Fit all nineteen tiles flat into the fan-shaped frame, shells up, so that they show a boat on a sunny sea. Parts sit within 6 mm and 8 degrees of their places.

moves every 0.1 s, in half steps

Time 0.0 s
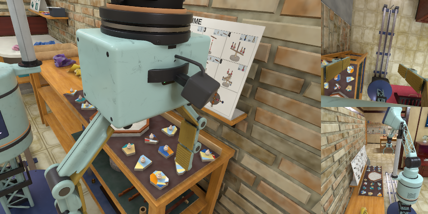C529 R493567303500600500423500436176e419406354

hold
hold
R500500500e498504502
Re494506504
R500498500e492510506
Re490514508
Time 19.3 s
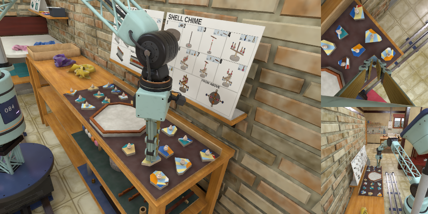C529 R497612377501600500481500402015e402471424

R494450528501526502500
R492462540501542502500
R489474549501558502500
R488486552503570501500
R490494551503574501500
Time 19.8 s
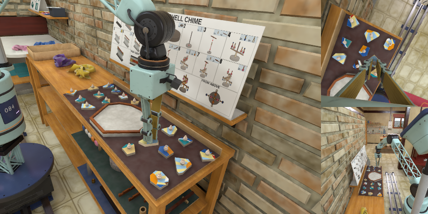C529 R494601389501600500439500420015e399462432

R489496549503574501500
R489498547503574501500
R489498547503574501500
R491498549501574502500
R489500549501574502500
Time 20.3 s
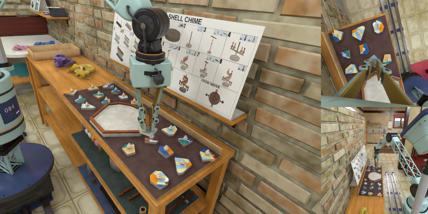C529 R491601402501600500402500481015e397456439

R489500548503574501500
R489498547502574499500
R489498548503574501500
R491500549501574502500
R491500549501574502500
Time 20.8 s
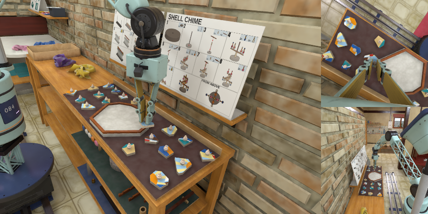C529 R488601415500600500414500550015e395451447

R490498551501574502500
R488498552502574499500
R488502556502566499500
R485504555503552501500
R489512554503538501500
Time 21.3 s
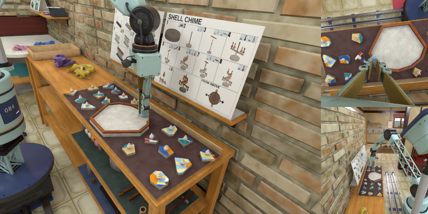C529 R486601429501600500457501590015e393446455

R491524549501522502500
R491532538501510502500
R494534524
R497524510
R499516503
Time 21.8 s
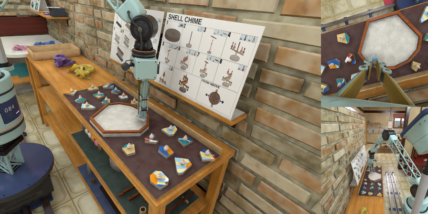C529 R484609439500600500471500596015e396448459

R500508500
hold
hold
hold
R499502498
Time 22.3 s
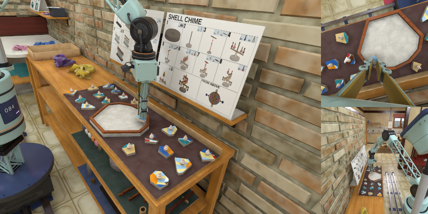C529 R484610439500600500471500596015e396448459

R499506498
R500510500
R500512500
R500512500
R500510500
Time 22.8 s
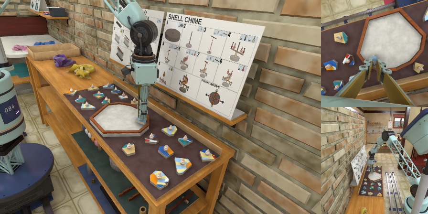C529 R484613439500600500471500596015e398450458

R500508500
R503508501
R504506500
R504504500
R503502501
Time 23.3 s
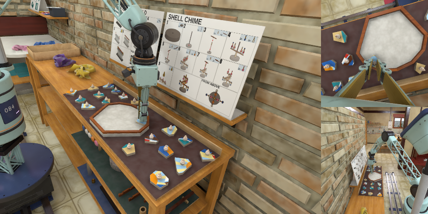C529 R484615439499600500471500596015e399451458

hold
hold
R500500500500500500500
hold
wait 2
R500500500500500500512
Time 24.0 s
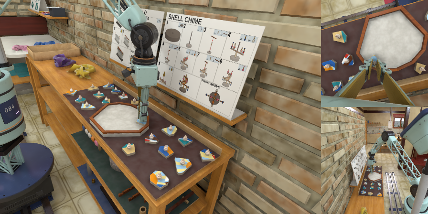C529 R484615439500600500471500596015e399451458

hold
hold
hold
R500496500
R503482501
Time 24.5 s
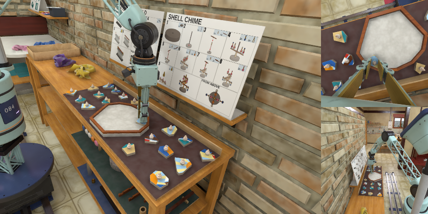C529 R484614439500600500471500596028e399451458

R504464500
R510452494499500498500
R525452482501500497500
R549466461503500497500
R574482443502498495500
